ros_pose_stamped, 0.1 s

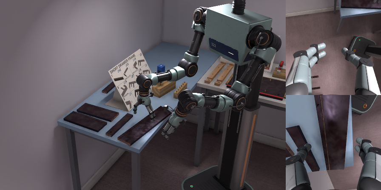R 495 -221 87, 0 1 -100, -36 93 1, 117, tips 0 -68 145, 12 66 146, -12 66 146. L 600 180 252, 14 -34 -93, -94 -34 -1, 40, tips 0 29 146, 12 -28 147, -12 -28 147. Base. Camera 1426 1273 1270, -45 -73 -51, -85 52 0
right_pose: {position: {x: 0.4953, y: -0.2208, z: 0.0867}, orientation: {x: -0.182, y: 0.983, z: 0.003, w: 0.000}}
right_gripper: {position: 0.1166}
right_thumb: {thumb_x: 0.0000, thumb_y: -0.0678, thumb_z: 0.1450}
right_index: {index_x: 0.0115, index_y: 0.0659, index_z: 0.1464}
right_middle: {middle_x: -0.0115, middle_y: 0.0660, middle_z: 0.1463}
left_pose: {position: {x: 0.6004, y: 0.1799, z: 0.2518}, orientation: {x: 0.803, y: -0.567, z: 0.156, w: 0.101}}
left_gripper: {position: 0.0403}
left_thumb: {thumb_x: 0.0000, thumb_y: 0.0294, thumb_z: 0.1457}
left_index: {index_x: 0.0115, index_y: -0.0280, index_z: 0.1469}
left_middle: {middle_x: -0.0115, middle_y: -0.0280, middle_z: 0.1469}
base: {forward: 0.0000, left: 0.0000, turn_left: 0.000}

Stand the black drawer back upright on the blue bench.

right_pose: {position: {x: 0.4953, y: -0.2206, z: 0.0832}, orientation: {x: -0.182, y: 0.983, z: 0.003, w: 0.000}}
right_gripper: {position: 0.1169}
right_thumb: {thumb_x: 0.0000, thumb_y: -0.0679, thumb_z: 0.1449}
right_index: {index_x: 0.0115, index_y: 0.0661, index_z: 0.1462}
right_middle: {middle_x: -0.0115, middle_y: 0.0662, middle_z: 0.1461}
left_pose: {position: {x: 0.6003, y: 0.1797, z: 0.2519}, orientation: {x: 0.803, y: -0.567, z: 0.157, w: 0.101}}
left_gripper: {position: 0.0400}
left_thumb: {thumb_x: 0.0000, thumb_y: 0.0294, thumb_z: 0.1458}
left_index: {index_x: 0.0115, index_y: -0.0277, index_z: 0.1470}
left_middle: {middle_x: -0.0115, middle_y: -0.0277, middle_z: 0.1470}
